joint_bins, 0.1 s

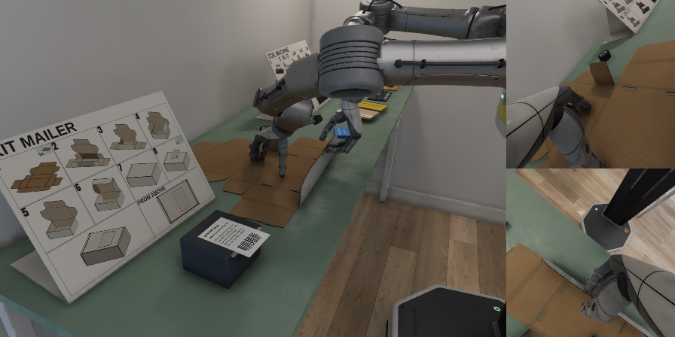R joints 88 38 -88 103 -96 74 89, 535 -37 869, 69 -5 -72, -72 6 -69, 20, tips 16 33 134, 25 69 136, 6 70 135, -11 68 131. L joints 86 38 -100 77 -104 28 -147, 688 18 796, 2 -1 -100, -80 60 -2, 104, tips 9 8 133, 25 -112 135, 7 -113 135, -11 -113 131. Torso joints 659. Base. Camera 405 978 1282, 30 -84 -45, -94 -33 0

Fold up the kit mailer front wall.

125 141 129 139 137 128 102 25 128 128 126 128 131 127 128 128 127 128 126 128 128 128 128 128 128 128 128 252 128 128 128 128 128 128 128 128 128 128 128 128 128 128 128 128
